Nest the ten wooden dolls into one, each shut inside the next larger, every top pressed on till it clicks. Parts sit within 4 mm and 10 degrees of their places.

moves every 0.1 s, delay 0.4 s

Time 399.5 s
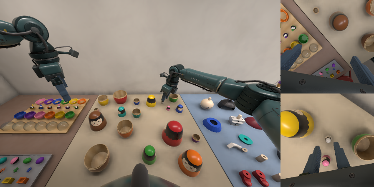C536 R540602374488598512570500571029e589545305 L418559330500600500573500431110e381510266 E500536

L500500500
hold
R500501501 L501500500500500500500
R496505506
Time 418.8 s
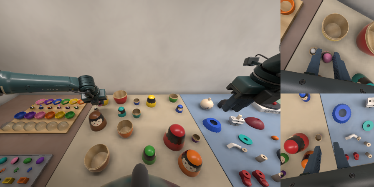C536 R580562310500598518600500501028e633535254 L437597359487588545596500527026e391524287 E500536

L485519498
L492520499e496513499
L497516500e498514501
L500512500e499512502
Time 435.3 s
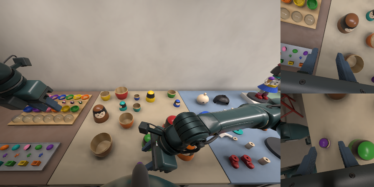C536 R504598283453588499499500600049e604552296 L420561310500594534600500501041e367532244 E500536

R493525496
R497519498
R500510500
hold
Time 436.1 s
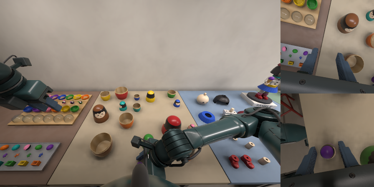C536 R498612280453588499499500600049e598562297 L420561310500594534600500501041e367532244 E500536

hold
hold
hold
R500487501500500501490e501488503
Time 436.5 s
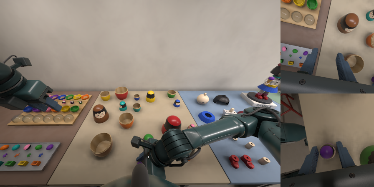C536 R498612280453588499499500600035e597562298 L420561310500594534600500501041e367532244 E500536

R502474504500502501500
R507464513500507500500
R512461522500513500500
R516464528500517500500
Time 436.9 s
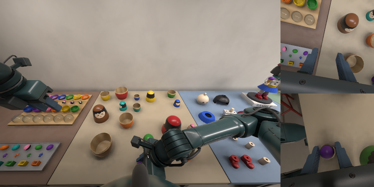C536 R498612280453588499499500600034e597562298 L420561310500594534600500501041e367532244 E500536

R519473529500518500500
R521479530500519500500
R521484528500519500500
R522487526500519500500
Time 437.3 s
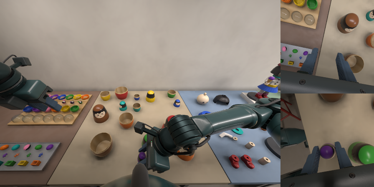C536 R502596287453588506513500599034e603550297 L420561310500594534600500501041e367532244 E500536

R523490524500519500500
R524491522500519500500e515490486
R525492520500519500500
R526493518500520500500
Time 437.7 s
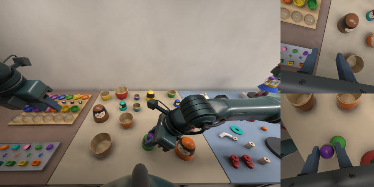C536 R509588298456588517537500593034e609546293 L420561310500594534600500501041e367532244 E500536

R527495517500519500500
R527495515500519499500
R528496512500519499500
R529496510501519500500
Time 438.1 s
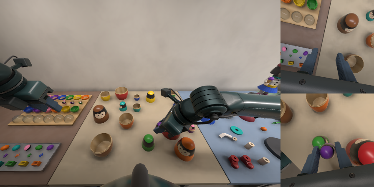C536 R520585308462588528561501579034e615544287 L420562310500594534600500501041e367533244 E500536

R531497509501519500500
R531499506500519500500
R531501504499519500500
R532503503500519500500
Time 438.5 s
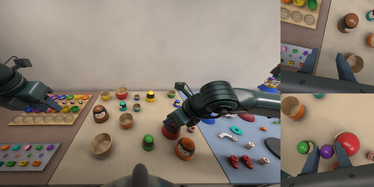C536 R531583314473588538581500558034e620542281 L420562310500594534600500501041e367533244 E500536

R533506501500519500500
R532513499500518500500
R528520498500516499500
R520525498500511499500
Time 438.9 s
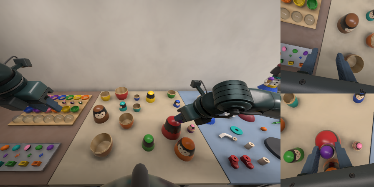C536 R545582318484588544595501533034e625542273 L420562310500594534600500501041e367533244 E500536

R511525498500506500500
R504516499
hold
hold
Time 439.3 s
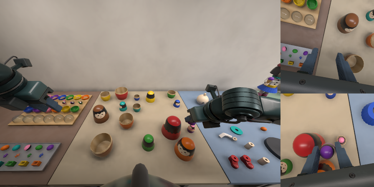C536 R559589318498588547600500504034e630545263 L420562310500594534600500501041e367533244 E500536

hold
R506501507
R512503514
R514509516
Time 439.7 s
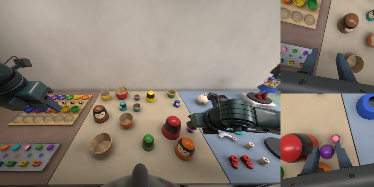C536 R561594317499588547600500501034e631546262 L420562310500594534600500501041e367533244 E500536

R511515513
R506521508
R503524503
R501520501
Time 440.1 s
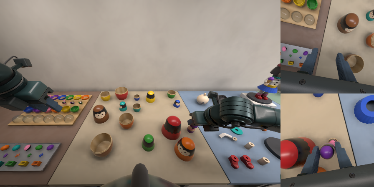C536 R564595321499588547600501501034e631546260 L420562310500594534600500501041e367533244 E500536

R500515500
R499511500e499500503
R500508500
R500505500
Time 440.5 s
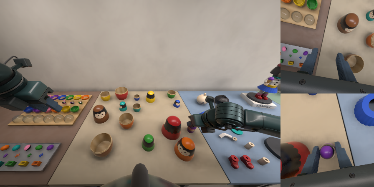C536 R567604324499588547600500501034e631548259 L420562310500594534600500501041e367533244 E500536

R500505499499500500500
hold
hold
R499493500
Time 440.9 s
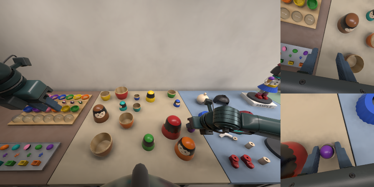C536 R567607325499588548600500501034e631548260 L420561310500594534600500501041e368532244 E500536

R497480502
R490467509500499500500
R482465515500498500500
R472471525500497500500
R465478532500496500500
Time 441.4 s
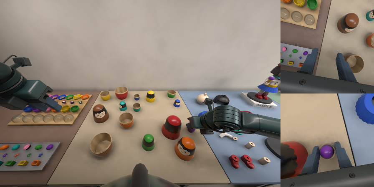C536 R566605324499588547600500501034e631548260 L420561310500594534600500501041e367532244 E500536

R460486536500496500500e470495548
R458492537500496500500
R459497537500496500500
R458501537501496500500
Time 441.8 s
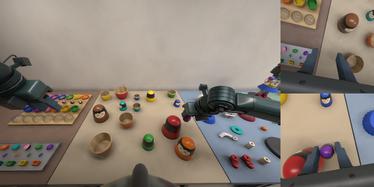C536 R555591334497588547600500505034e624545275 L420561310500594534600500501041e367532244 E500536

R458504538501495500500
R458506538501495500500
R459506538501496501500
R459506537501496501500
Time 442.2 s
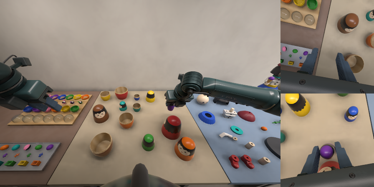C536 R539589348495589546599500511034e612545289 L420561310500594534600500501041e367532244 E500536

R459506537500495500500
R459507538500495500500
R460507538501496500500
R462506535501496500500
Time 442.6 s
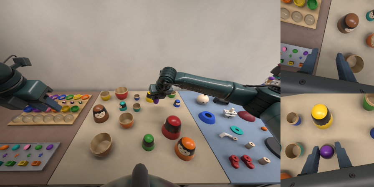C536 R519591366492588546598500518034e589546305 L420561310500594534600500501041e367532244 E500536

R468505529501496500500
R477504522
R489502513501499500500
R497501505
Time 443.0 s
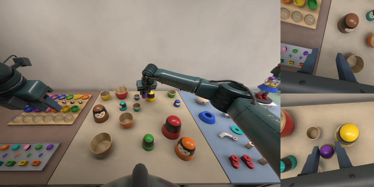C536 R503593380489589545597500524034e573547310 L420561310500594534600500501041e367532244 E500536

hold
hold
hold
hold
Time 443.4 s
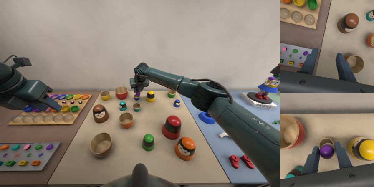C536 R494595387488589545596500527034e556547311 L420561310500594534600500501041e367532244 E500536

R496504505
R492509509
R493517507
R498522503
R500520501
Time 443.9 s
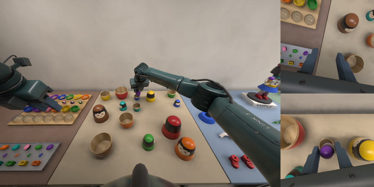C536 R494595387488588545596500527034e556547311 L420561310500594534600500501041e367532244 E500536

R500514500500500500515
R500508500
hold
hold
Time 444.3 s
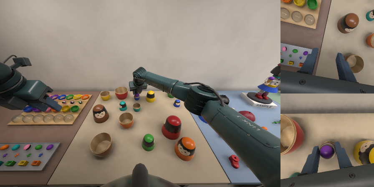C536 R492602390488588545596500527034e551550311 L420561310500594534600500501041e367532244 E500536

hold
hold
R500488500
R502477499500501500509
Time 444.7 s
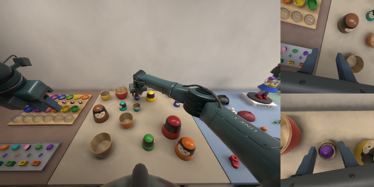C536 R492605390488588545596500527049e550552310 L420561310500594534600500501041e367532244 E500536

R511471497501504500500
R521473495501507501500
R535479493502511501500
R545485490502515500500
R552493489502517500500
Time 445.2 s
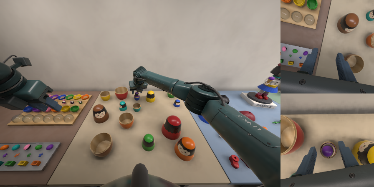C536 R493599390488588545597500525049e551550311 L420561310500594534600500501041e367532244 E500536

R553499488503518500500
R554504487503518500500
R554505487502518500500e540499487
R554507487502518499500
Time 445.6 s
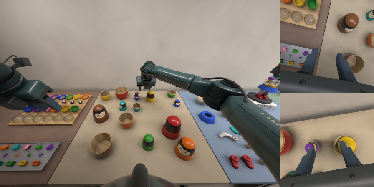C536 R509590386496587549600500507058e566546311 L420561310500594534600500501041e367532244 E500536

R554508487502518499500
R553509487502517499500
R550509488502516499500
R541508489502514499500
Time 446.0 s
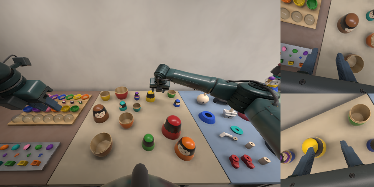C536 R532591381510585552598500481058e584545307 L420561310500594534600500501041e367532244 E500536

R529505492501510499500
R516503496500506499500
hold
hold
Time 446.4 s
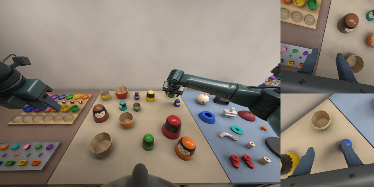C536 R556595375525582551589501455058e600547299 L420560310500594534600500501041e367532244 E500536

hold
R505508499
R509518498
R509527498
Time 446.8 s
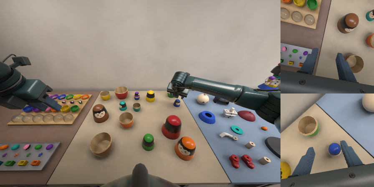C536 R560596374528582550587500450058e602547298 L420560310500594534600500501041e367532244 E500536

R506530498
R503527499
R501520500
R500509500e499501500
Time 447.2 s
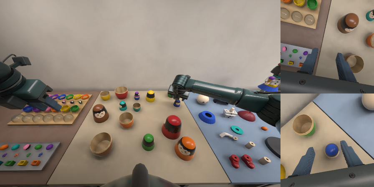C536 R563603374528582550587500450058e603550297 L420560310500594534600500501041e367532244 E500536

R500503500e500498500
hold
R500501500500500500473
hold
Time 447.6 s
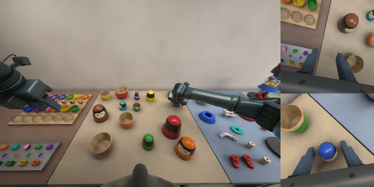C536 R564611373528582549587500450058e603554296 L420560310500594534600500501041e367532244 E500536

hold
hold
hold
hold
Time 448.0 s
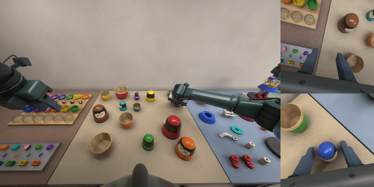C536 R564612374528582550587500450048e603554296 L420561310500594534600500501041e367532244 E500536

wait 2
R497488500500498500500
R492476502500496500500
R480469505500492500500
R468469508500486500500
R461474510500483500500
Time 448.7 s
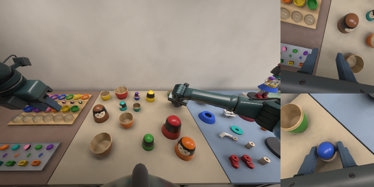C536 R564612374528582550587500450044e603554296 L420561310500594534600500501041e367532244 E500536

R459479511500481500500
R457483511500481500500
R458486511500481500500e483492510
R457487511501481500500e480492511
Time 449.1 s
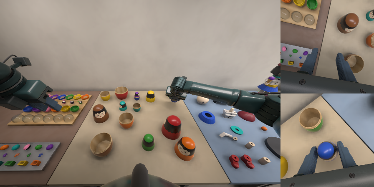C536 R556600375522582553592500462044e601549298 L420561310500594534600500501041e367532244 E500536

R458488510500481500500
R458490509500481501500
R460492509500482501500
R468495507500486500500
